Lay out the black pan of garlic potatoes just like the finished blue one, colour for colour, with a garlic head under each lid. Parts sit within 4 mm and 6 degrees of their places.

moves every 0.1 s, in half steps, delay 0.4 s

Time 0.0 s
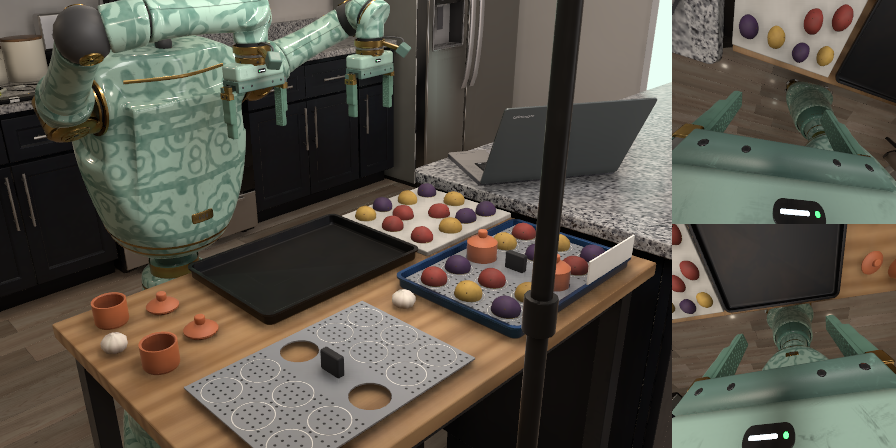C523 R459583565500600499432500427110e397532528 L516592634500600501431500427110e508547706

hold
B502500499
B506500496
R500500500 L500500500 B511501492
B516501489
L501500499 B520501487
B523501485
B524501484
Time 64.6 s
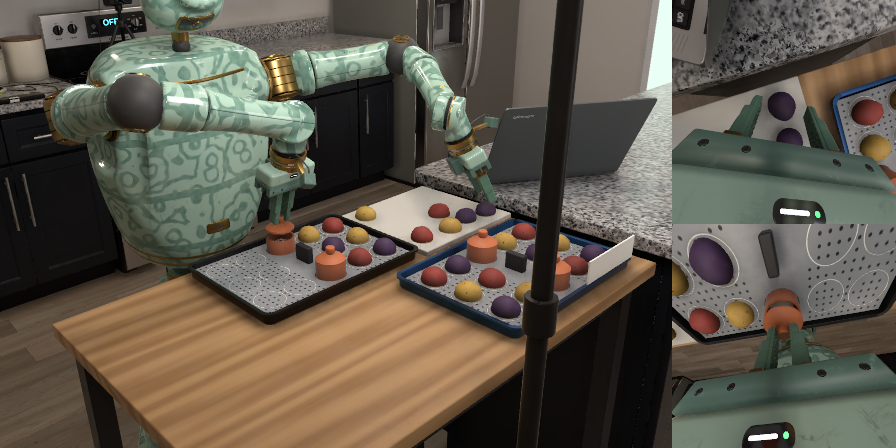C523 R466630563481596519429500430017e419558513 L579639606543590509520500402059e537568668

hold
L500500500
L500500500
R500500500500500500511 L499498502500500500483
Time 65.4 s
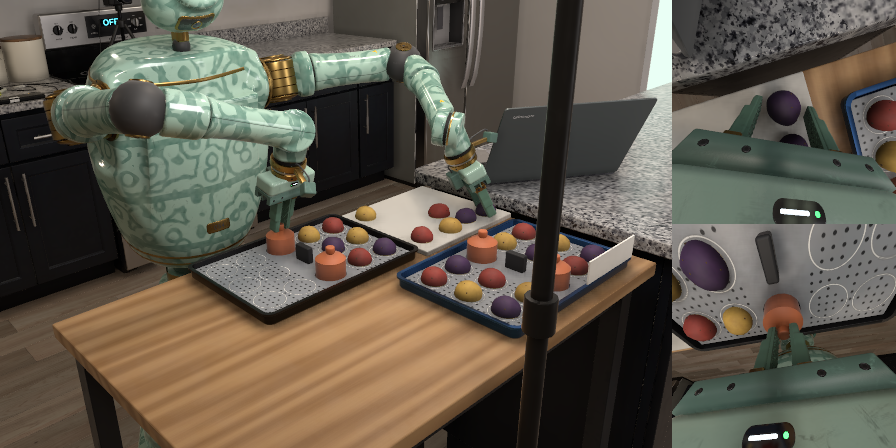C523 R466633563481596519429500430019e419559513 L579645606543590509520500402059e537570667

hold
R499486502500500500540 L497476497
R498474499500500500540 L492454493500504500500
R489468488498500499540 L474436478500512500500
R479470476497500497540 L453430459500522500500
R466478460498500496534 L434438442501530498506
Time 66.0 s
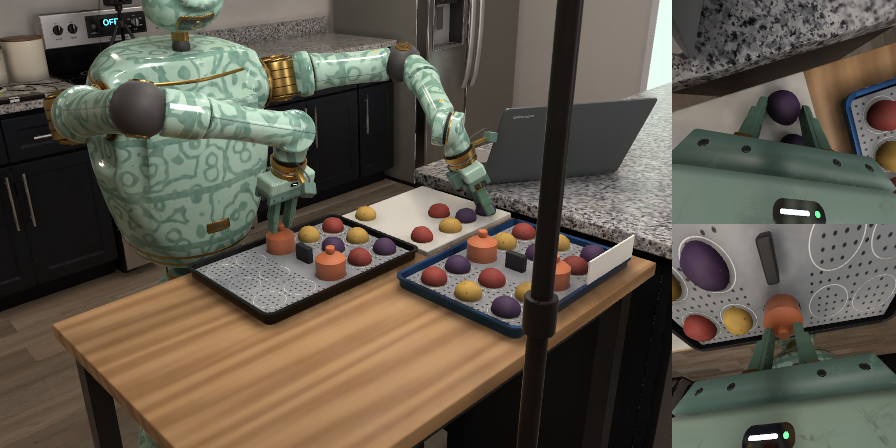C523 R466632563481596519429500430028e419559513 L579644606543590509520500402046e537570667

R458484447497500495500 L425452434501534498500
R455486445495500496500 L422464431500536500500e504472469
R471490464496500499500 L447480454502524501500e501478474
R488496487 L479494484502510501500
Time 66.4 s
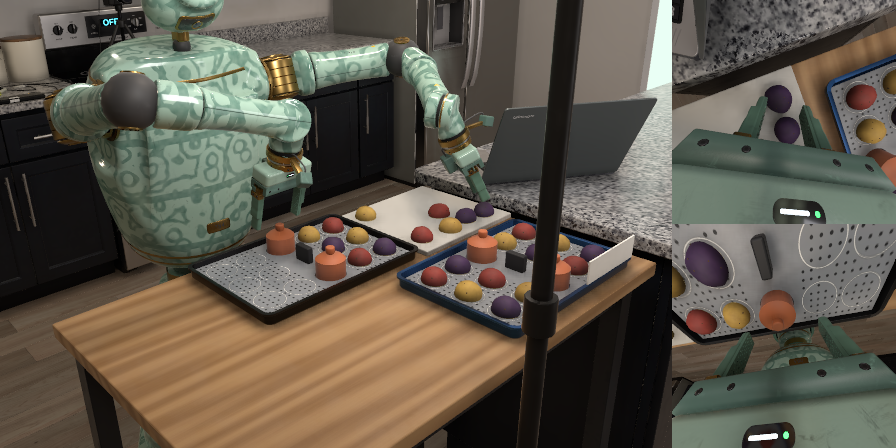C523 R463626559482597518429500430110e413554510 L572631600544590504509500400043e537565667

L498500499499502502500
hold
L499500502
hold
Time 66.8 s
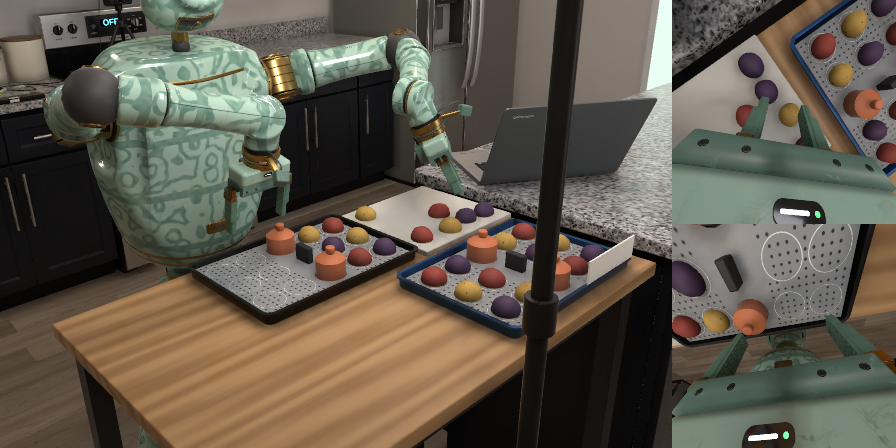C523 R456624550485598516429500430110e405552505 L559625588544590496488501401042e537561662

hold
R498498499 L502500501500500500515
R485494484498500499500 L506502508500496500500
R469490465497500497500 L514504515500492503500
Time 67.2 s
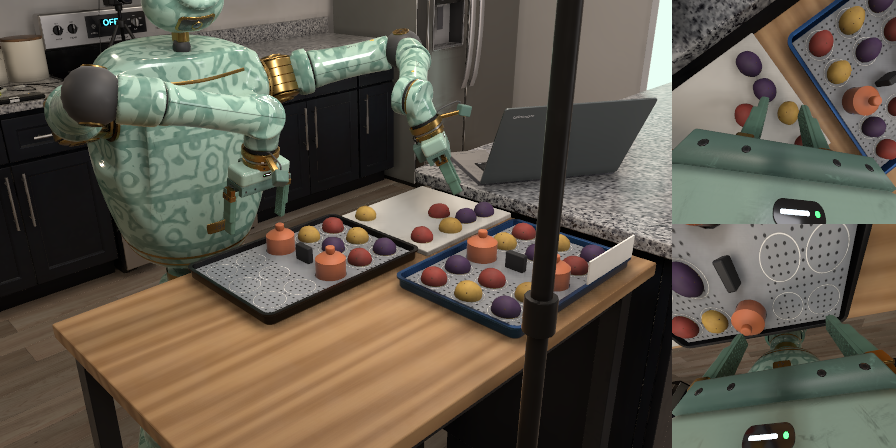C523 R456624550485598515429500430110e405552505 L559625588544590495488500401042e537562663

R454486443494500495500 L521506521502488504500
R443484429492500493500 L529510528500486506500
R437482420492500493500 L536514534500482506500
R435480416492500493500 L541516538500480506500
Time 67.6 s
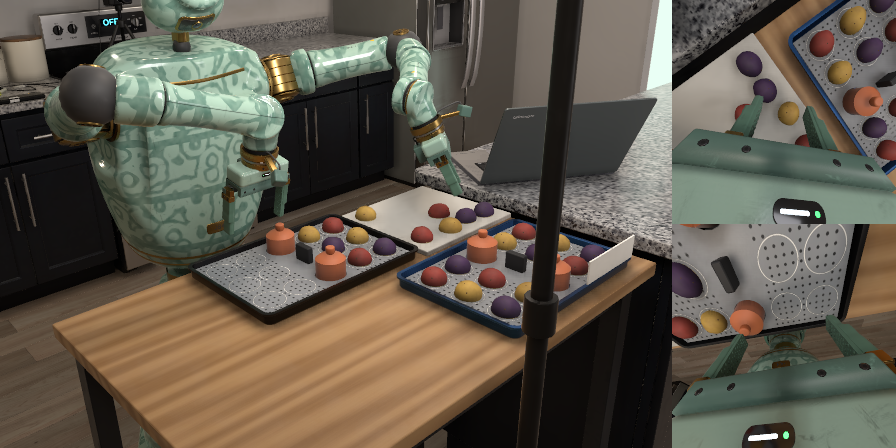C523 R454623548485598515429500430110e400551504 L560626589543590496490500401057e537562664

R432480414492500493500 L541518538499480507500
R432482414492500493500 L539520537499480507500
R431484415491500495500 L535520533499482504500
R434484415491500495500 L529522528500486503500
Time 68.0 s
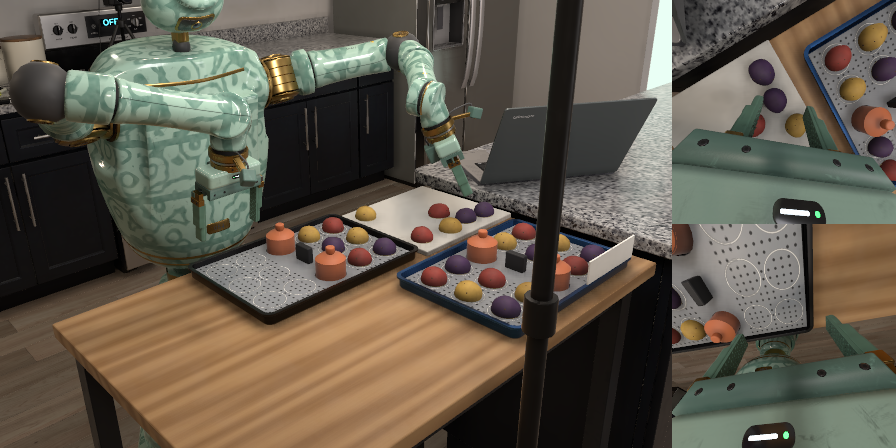C523 R442620532490599510429500430110e380548499 L567628595540592501501501400057e537564667

R434488418491500495500 L520522520500490503500
R438492422493500496500 L512518511
R449498437495500496500 L506510505500498500500
R465504456495500496500
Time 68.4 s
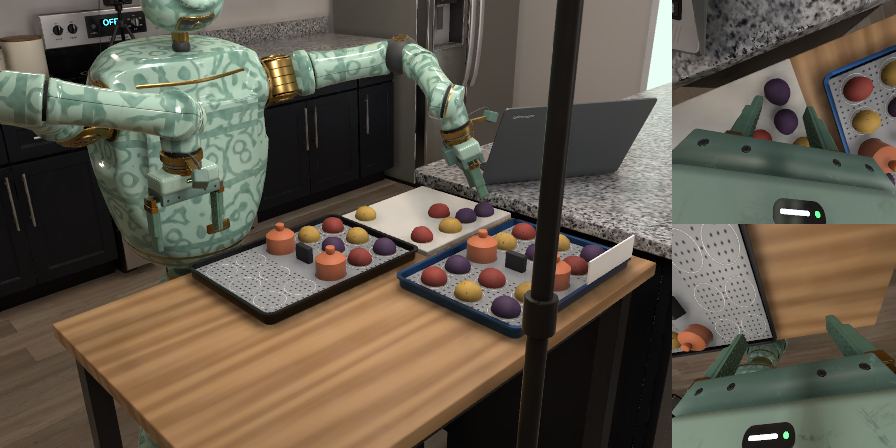C523 R428616514496600505429500430110e357549499 L575633603535594505515500401057e537567669

R481506476496500499500
R494502492
hold
Re504492501
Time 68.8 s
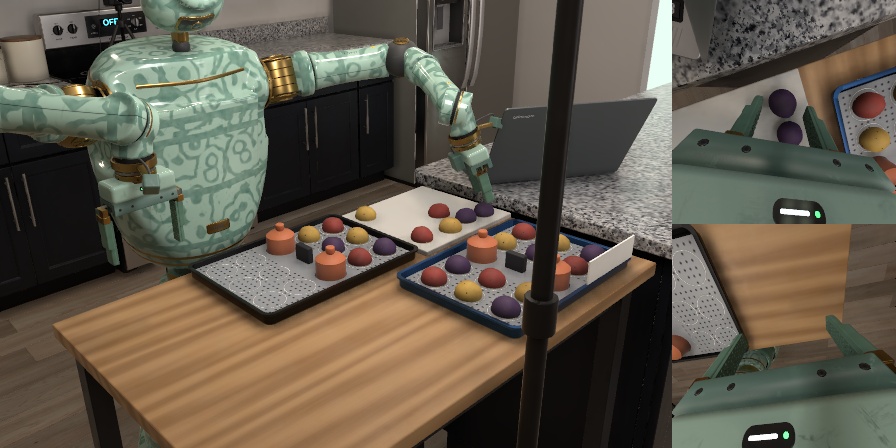C523 R416615499500600501429501430110e343553502 L578636605534594507519501402057e537568668

hold
hold
L500518500
L498538499
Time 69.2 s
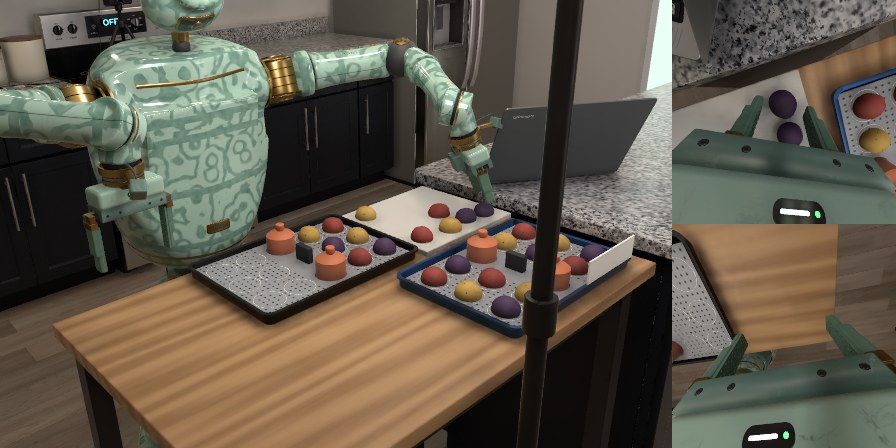C523 R415616497500600500429500430110e343553502 L578636605534594507519501402057e537568668

L498542499
L500534500
L499518502
hold
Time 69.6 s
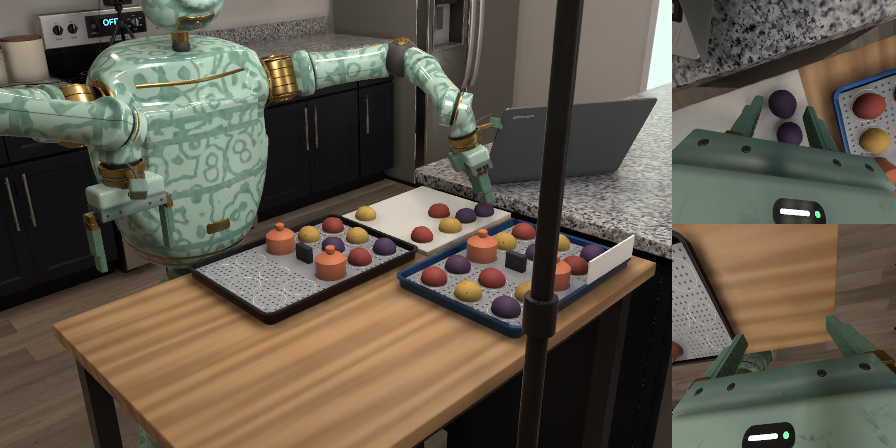C523 R415616497500600500429500430110e343552502 L578639605534594507519501402057e537569668

L499500502
hold
hold
hold
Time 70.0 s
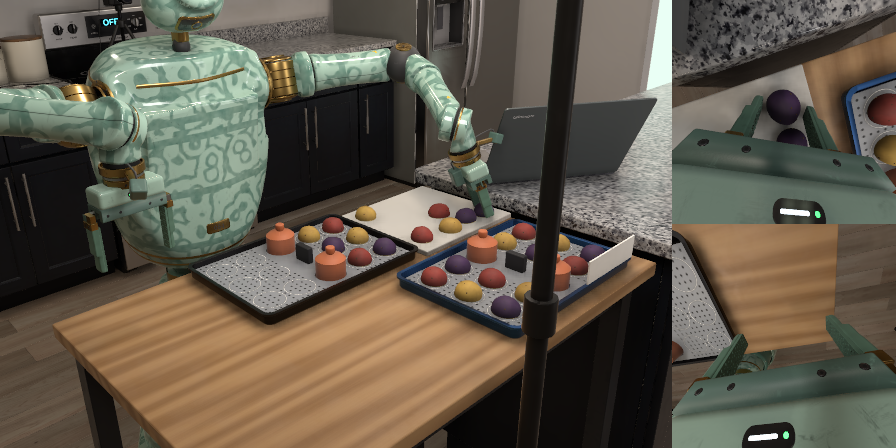C523 R415616497500600500429500430110e343552502 L578645604534594507519501402057e537571667

L499498502500500500486
hold
hold
hold
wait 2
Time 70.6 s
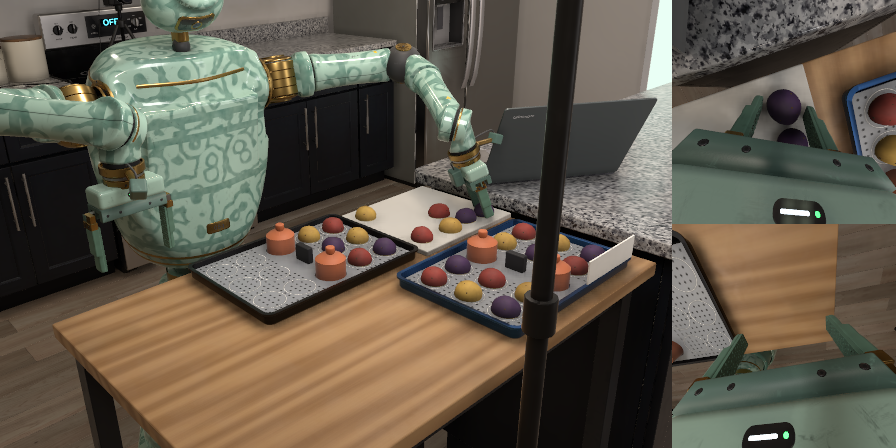C523 R415616497500600500429500430110e343552502 L578645605534594507519501402046e537571667

L498476499
L492452493500504500500
L473434476498512499500e497472503
L451430459500522500500e498468493
L435438443500532500500e499472489
L425452434500536500500e501476477
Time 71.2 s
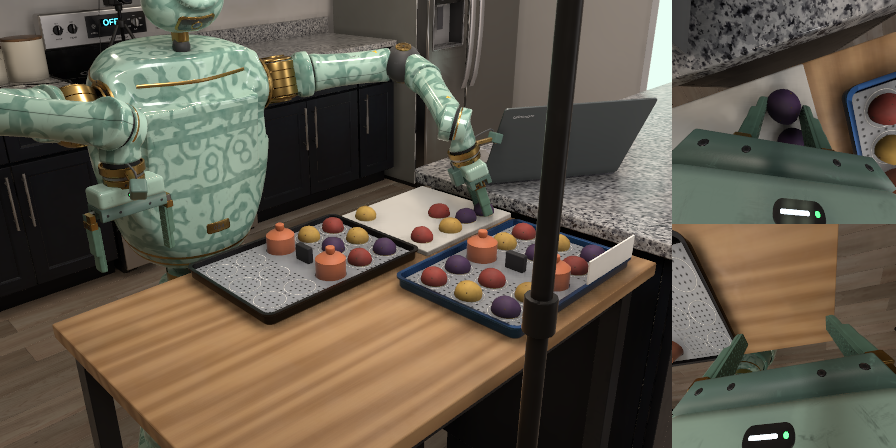C523 R415616497500600500429500430110e343552502 L578642604534594507518501402046e537569668

L422464431500538500500e504478469
L420472430502538501500
L420478430502538501500
L420482430500540500500
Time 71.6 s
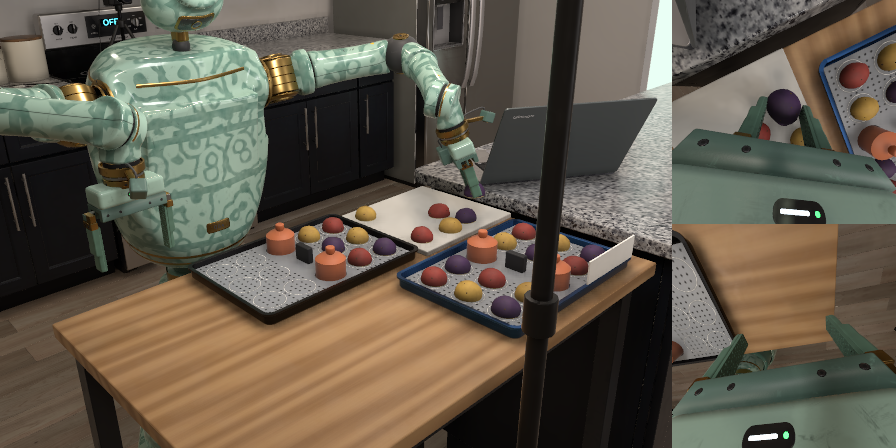C523 R415616497500600500429500430110e343552502 L567629595535594500500500400046e537563665

L419486432499540502500
L419488432499538502500
L420492430500538500500
L420494430500538500500
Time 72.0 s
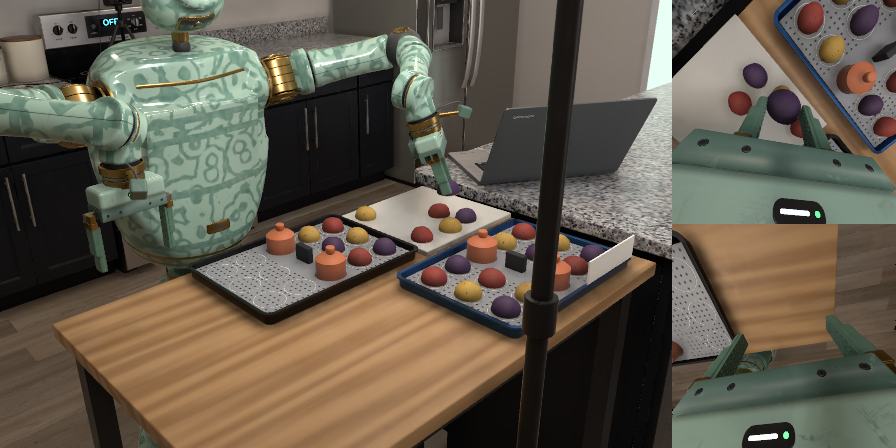C523 R415616497500600500429500430110e343552502 L550623580533594491472501404046e537559656

L419496432499538502500
L419498432499538502500
L419500432500538500500
L419504432500538500500
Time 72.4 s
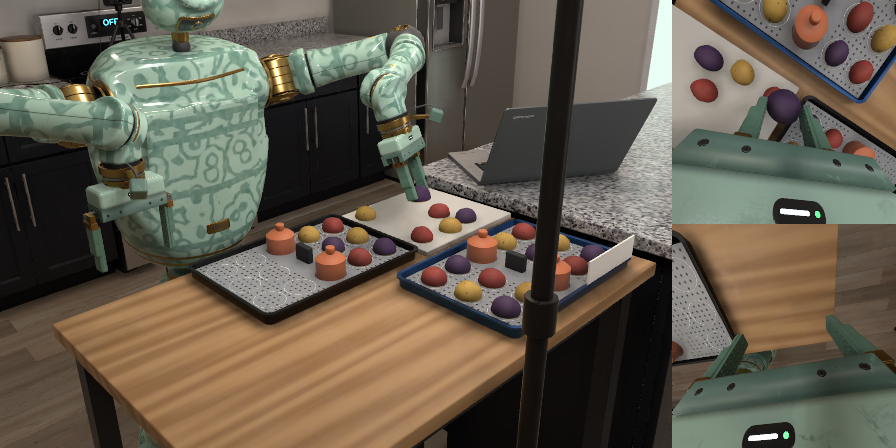C523 R415616497500600500429500430110e343552502 L532621565530594482445501416046e536557642

L419506432497540500500
L418508433497538500500
L419510434500538500500
L418512433500538500500
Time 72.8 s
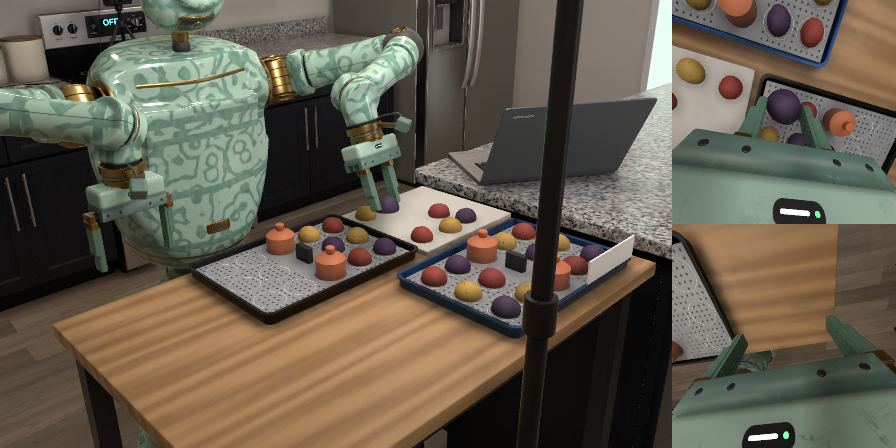C523 R415616497500600500429500430110e343552502 L515621551523594475424501435046e533557627

L418516433499538502500
L421520433497538500500
L421526433497540500500
L419532434500538500500
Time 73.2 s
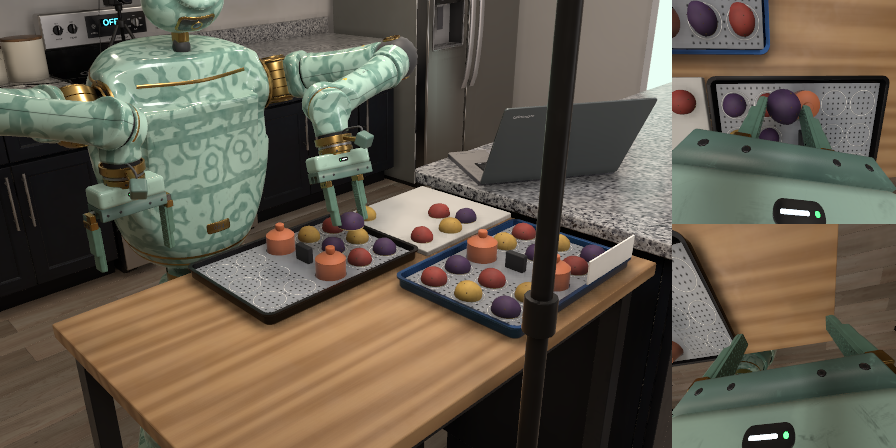C523 R415616497500600500429500430110e343552502 L497623536515594470409501459046e527561612

L425540440500534500500
L436546449497530500500
L454548462497524500500
L468548472498516499500
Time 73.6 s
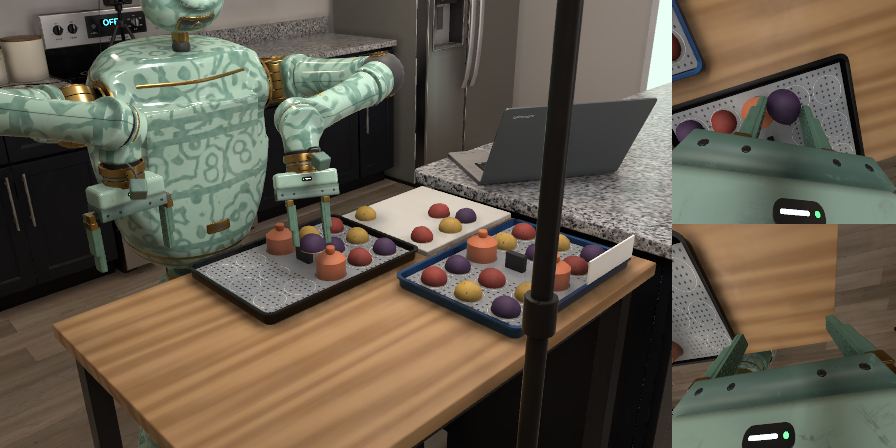C523 R415616497500600500429500430110e343552502 L479628522505594466401501487046e517569598

L483540485498508499500
L494532495499504502500
L500516500
L502506501500500500500
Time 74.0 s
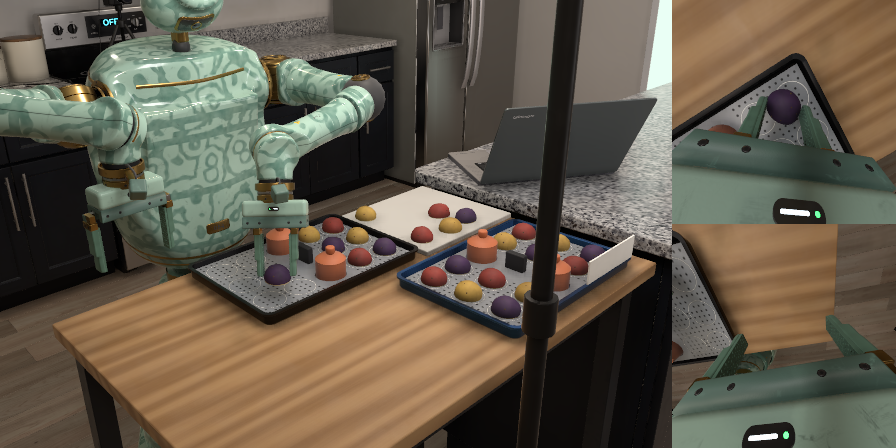C523 R415616497500600500429500430110e343552502 L466638512498594466400501508046e508578589

hold
L500498500
hold
hold
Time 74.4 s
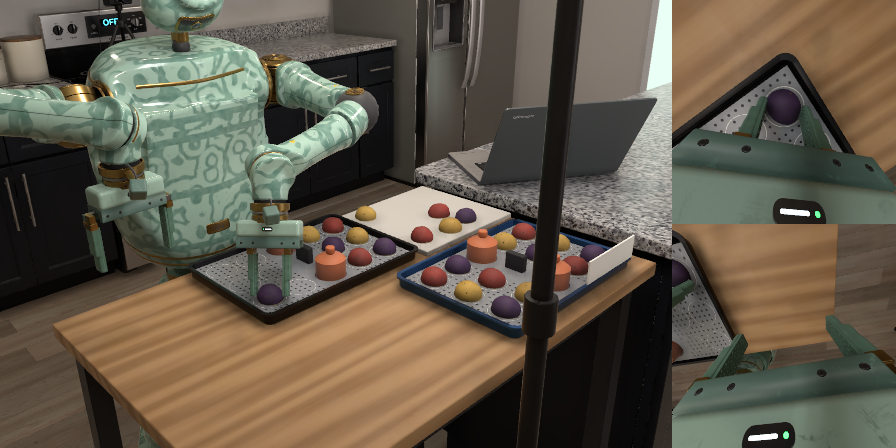C523 R415616497500600500429500430110e343552502 L465644510497594466401500511046e507581589

hold
hold
L502498501
hold
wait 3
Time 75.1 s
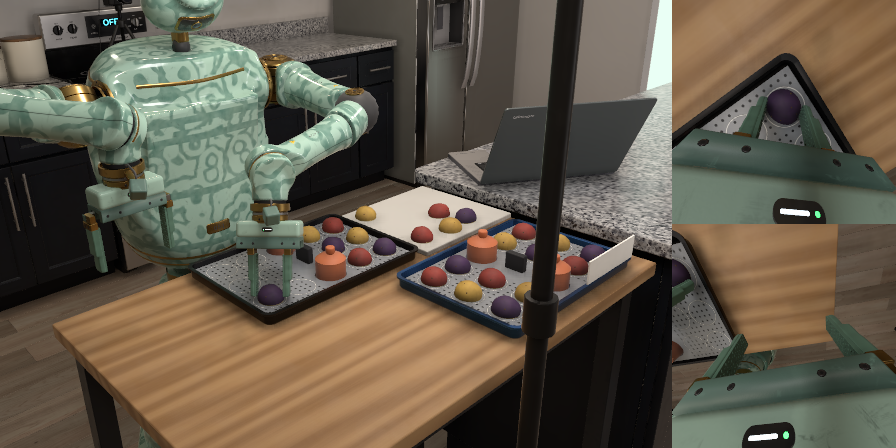C523 R415616497500600500429500430110e343553502 L465644510497594466401501511046e507581589

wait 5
L500498500500500500508
hold
hold
hold
L499500502
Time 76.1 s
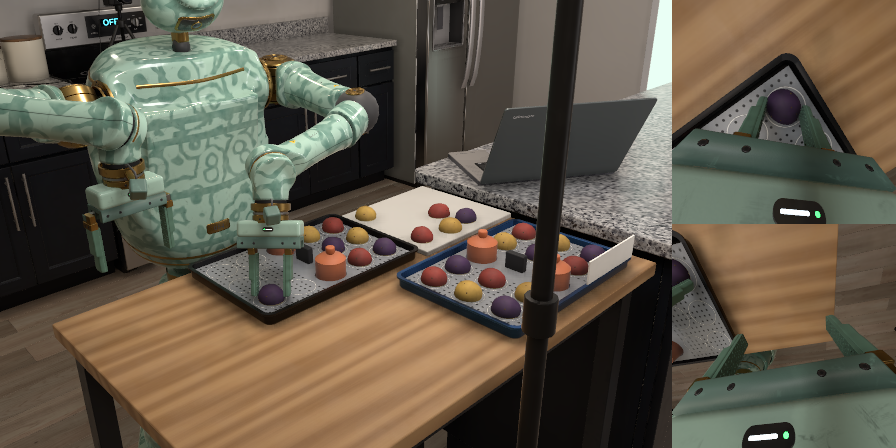C523 R415616497500600500429500430110e343553502 L465644510497594466401501511054e507581589

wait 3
L505478504500500500505
L512456511500498500500
L532442528503496500500
L551440545506492500500
L569448558508490499500
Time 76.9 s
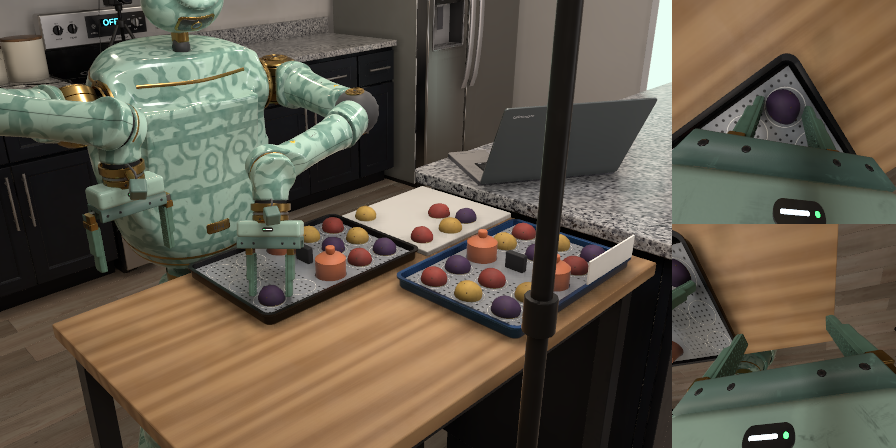C523 R415616497500600500429500430110e343553502 L465642510497594466401501511059e508580589

L578462566510490501500e553460557
L581474568510490501500
L584480568511490499500
L585486570511488499500
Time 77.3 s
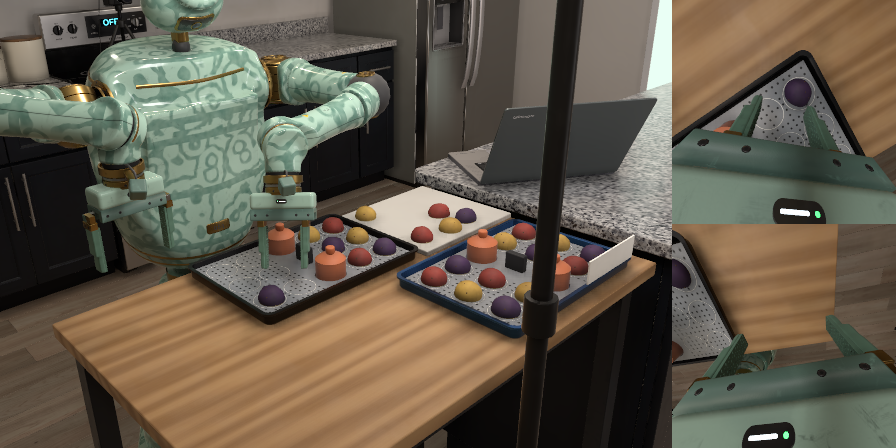C523 R415616497500600500429500430110e343553502 L476630518499595469400501505059e516572597

L585492572510488501500
L585496572510488501500
L585500572511488499500
L584502571513488501500
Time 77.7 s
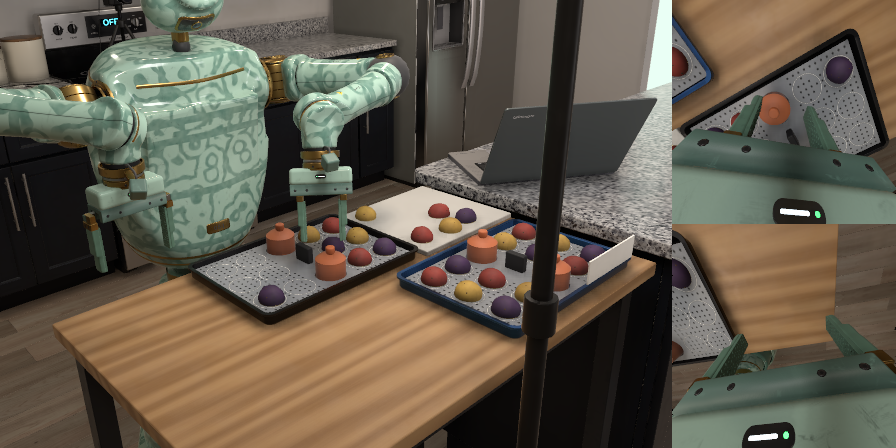C523 R415616497500600500429500430110e343553502 L493626533501597475400501498059e527566611

L584504571511490502500
L584506571510490501500
L584508571510488501500
L584510571510488501500
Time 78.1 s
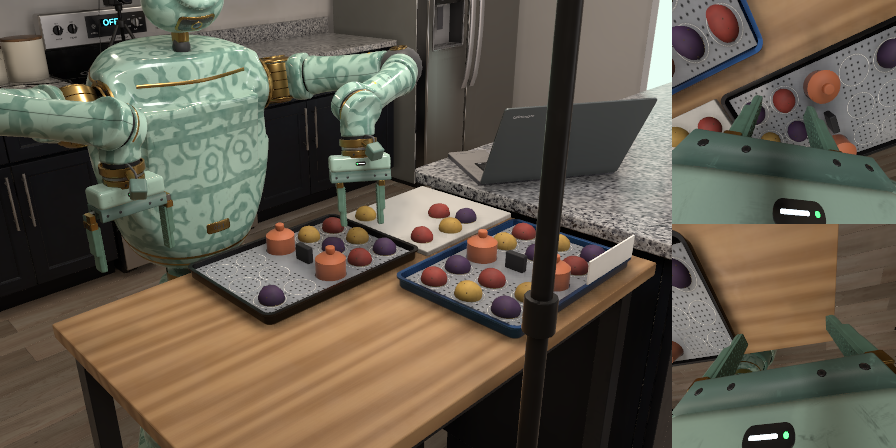C523 R415616497500600500429500430110e343553502 L511625547502598482401500489059e534565626

L582514570510488501500
L582516570511488502500
L581518568510490504500
L576522565509490502500
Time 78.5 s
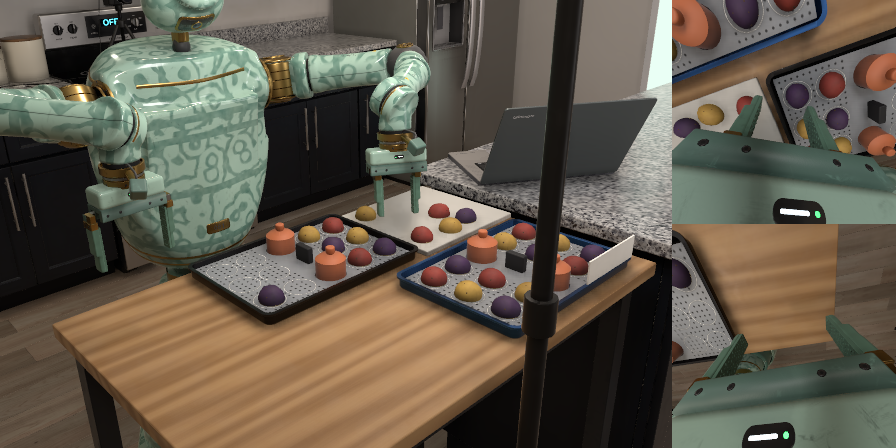C523 R415616497500600500429500430110e343553502 L529627562502599489402500481059e538567640

L570526559507490501500
L555530546507492501500
L536528532
L517518515503498500500
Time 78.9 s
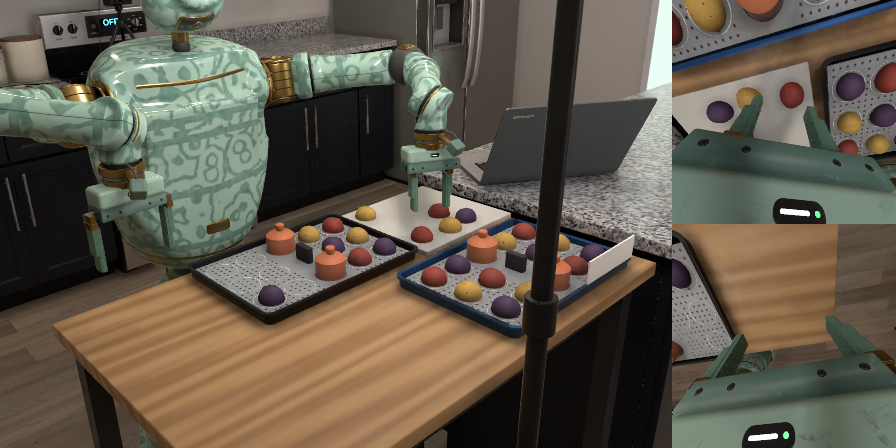C523 R415616497500600500429500430110e343553502 L547631576500600496404499473059e539570651

hold
hold
L499498502
L499502502
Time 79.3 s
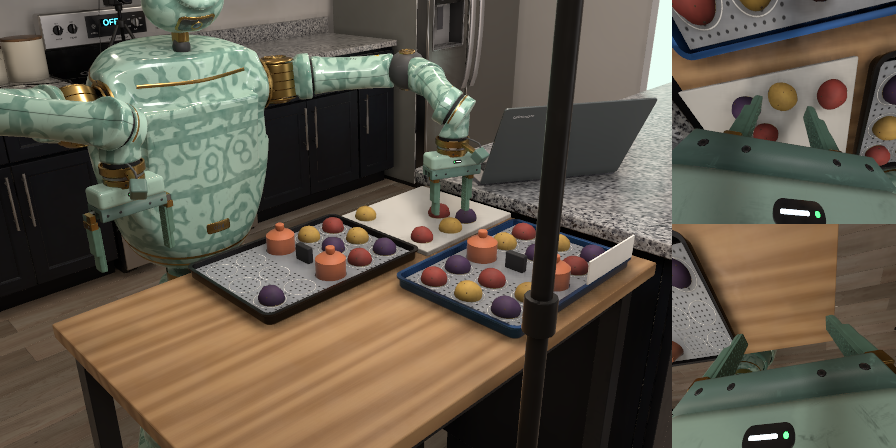C523 R415616497500600500429500430110e343553502 L556637583500600499405499469059e539573654

L499520502
L498536499
L500540500500500497500
L500534500
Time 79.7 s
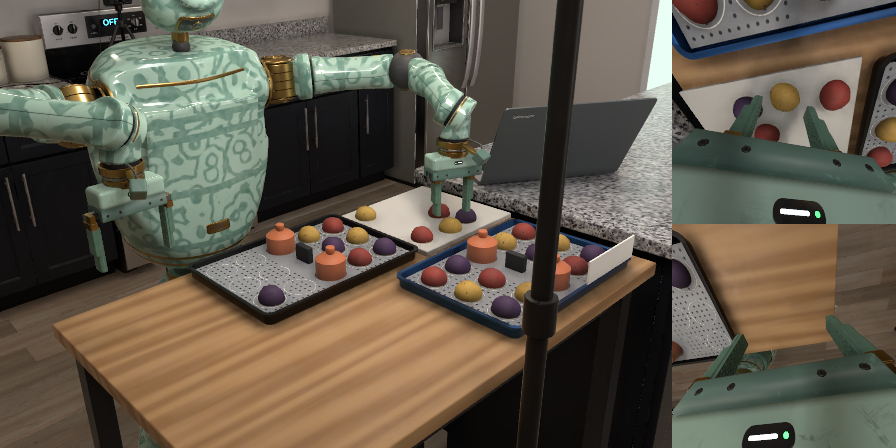C523 R415616497500600500429500430110e343552502 L556637583500600500405500469059e539573654

L499520502
hold
hold
hold
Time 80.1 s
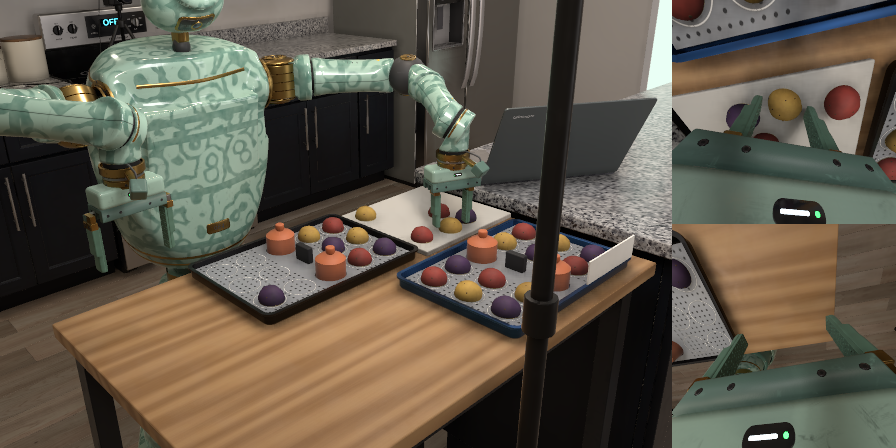C523 R415616497500600500429500430110e343553502 L556645583501600500405501469059e539576653

L500498500500500500487
hold
hold
hold
hold
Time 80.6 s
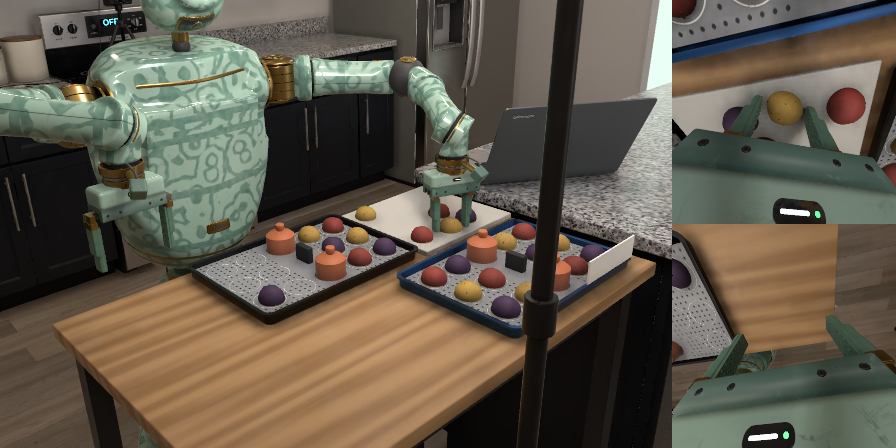C523 R415616497500600500429500430110e343552502 L556646583501600500405501469057e539576653

L499498502500500500497
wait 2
L496478499
L490456494500502500500e500474500
L465442480500508500500
L437442463500512500500
L416454453500516500500
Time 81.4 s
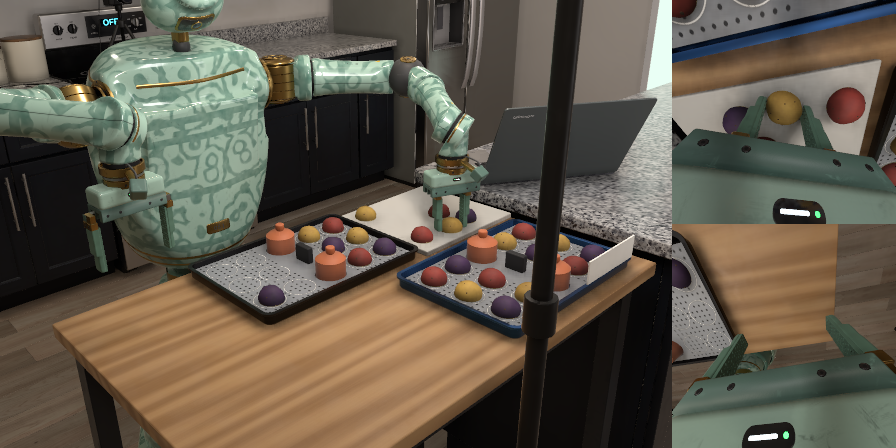C523 R415616497500600500429500430110e343553502 L555644583501600500405501469049e539576654

L409466449500518500500
L406476447502520501500
L404480445502520501500
L404486445499520502500
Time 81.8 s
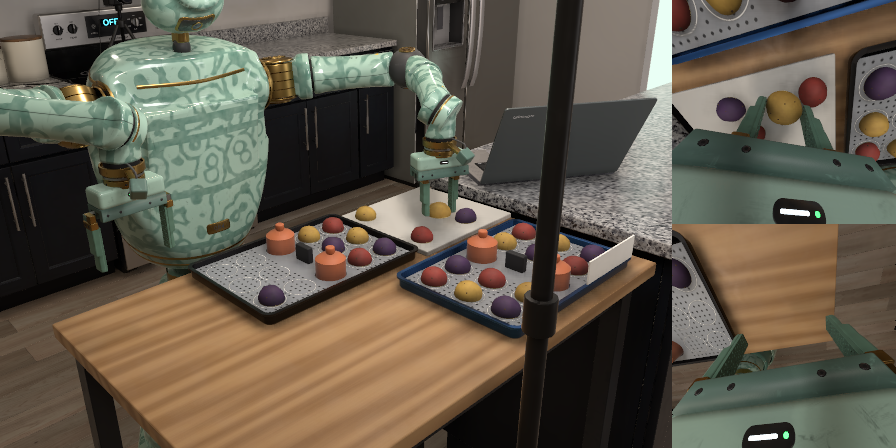C523 R415616497500600500429500430110e343553502 L544633576501600499403501477049e539569649

L404490445499520502500
L403494447499520502500
L403496444500520500500
L403498444500520500500
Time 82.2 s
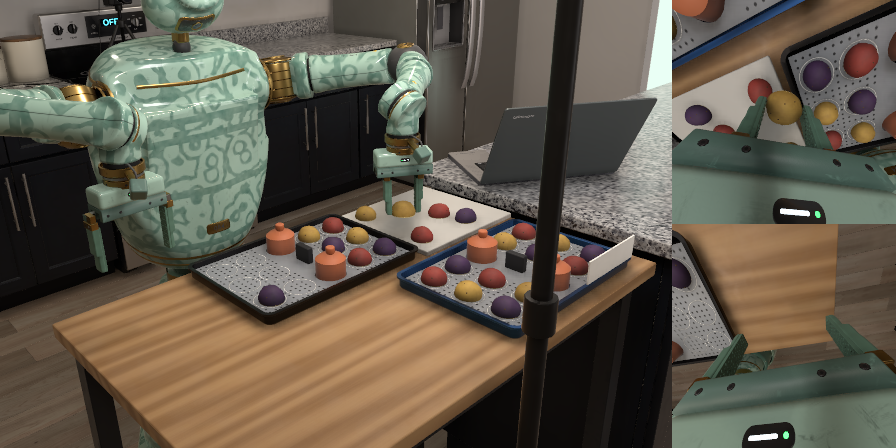C523 R415616497500600500429500430110e343553502 L523629565501600500400501491049e537566637

L404500445500520500500
L403504447499520502500
L404506445499520502500
L404510445499520502500
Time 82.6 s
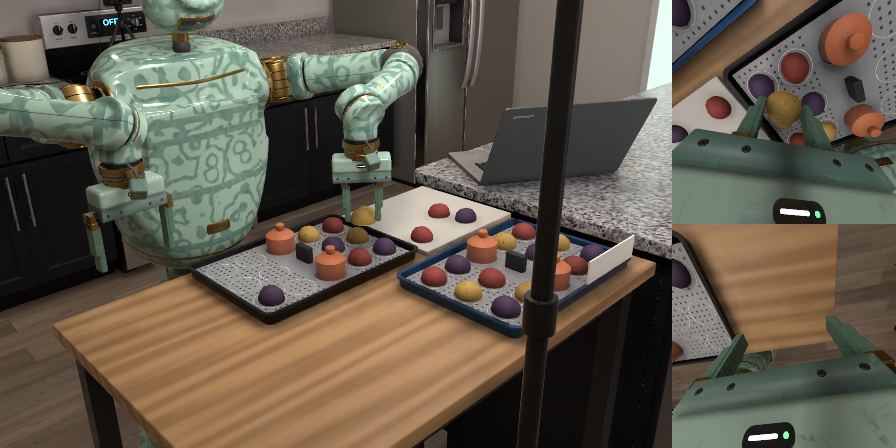C523 R415616497500600500429500430110e343553502 L503628553501600500400501506049e531564620

L404512445498520499500
L406518447498518499500
L407522448499518502500
L415528452499518502500
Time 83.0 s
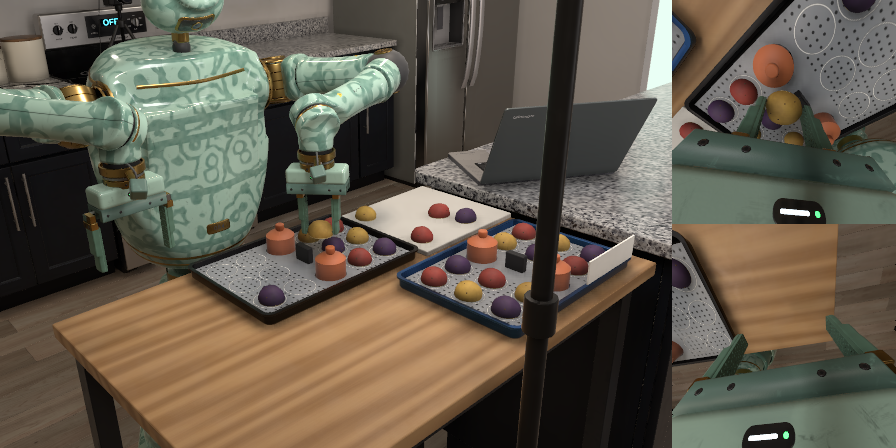C523 R415616497500600500429500430110e343553502 L482630542501600500402501521049e521565603

L428532458497516500500
L444536467498512499500
L460538476500508500500
L476534485499506502500
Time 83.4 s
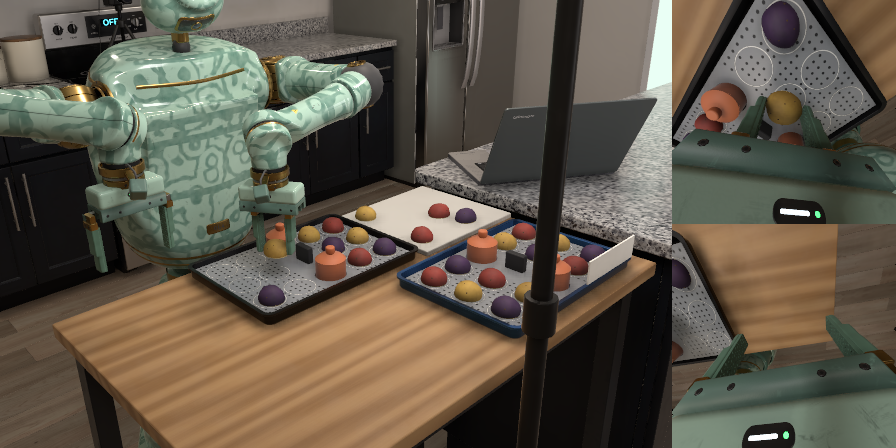C523 R415616497500600500429500430110e343553502 L462635531501600500406501535049e506569588

L490528494
L496514499
L500504500
hold
